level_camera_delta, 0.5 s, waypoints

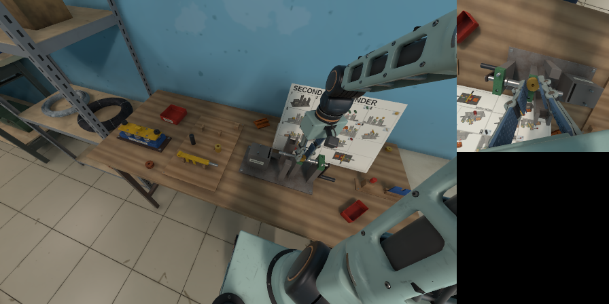R 269 485 349, 1 100 0, -99 1 -15, 24. Base. Camera 641, 0 80 60, 100 0 0

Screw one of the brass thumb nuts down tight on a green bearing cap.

R500501499499442500512 B500500500
